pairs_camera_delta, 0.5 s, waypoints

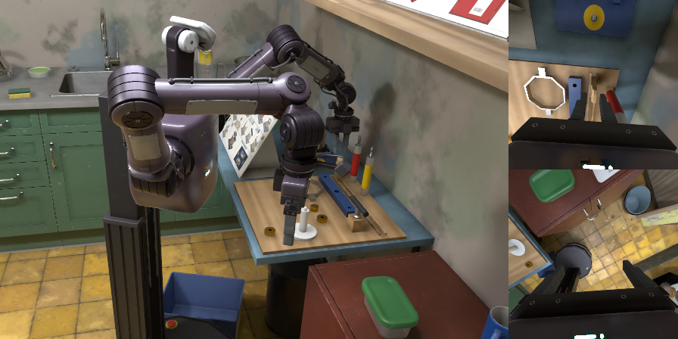R 80 110 987, -5 89 46, -21 44 -87, 110. L 311 -71 1729, -2 92 38, 97 -7 23, 23. Base. Camera 842, 5 -89 -46

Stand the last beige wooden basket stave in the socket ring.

R: position x=+0 y=+0 z=+0 | L: position x=+0 y=+32 z=+17 rotation rx=-0.4 ry=+0.6 rz=+0.0 | base forward=+0 left=+0 turn_left=+0.0
